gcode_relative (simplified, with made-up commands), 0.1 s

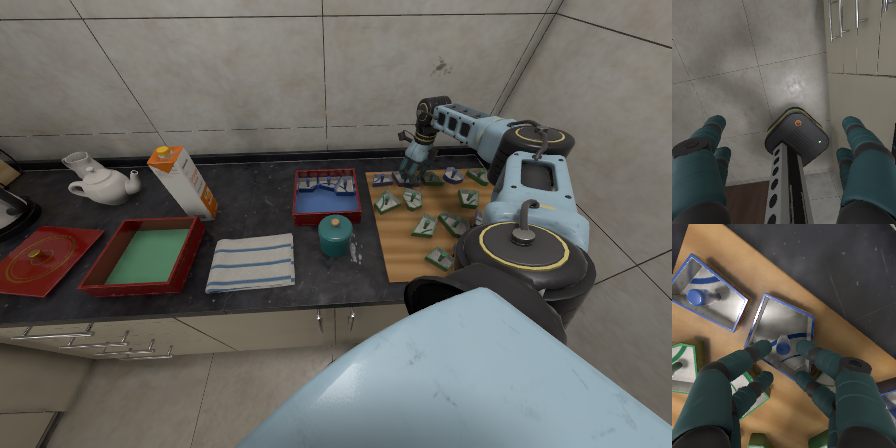R 409 -644 796, 0 1 -100, -2 -100 -1, 23, tips 19 -20 131, 19 20 131, -19 19 131, -19 -19 131. L 289 405 940, 0 0 -100, 67 -74 0, 112, tips 19 66 131, 19 -66 131, -19 -66 131, -19 66 131. Base. Head -40 52. Camera 110 -49 1299, 47 -40 -78, -64 -77 0

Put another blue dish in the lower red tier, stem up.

T1 G91 G1 X0.0 Y0.0 Z0.0 A0.0 B0.0 C0.0 S23.3
